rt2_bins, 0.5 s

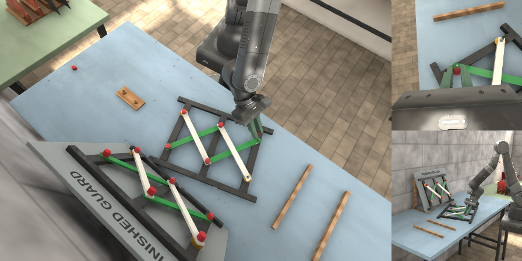R 418 269 905, 19 64 -75, 96 -28 0, 16. Camera 794 208 1564, -37 -17 -91, -52 85 5

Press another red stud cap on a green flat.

0 132 142 124 132 128 129 255
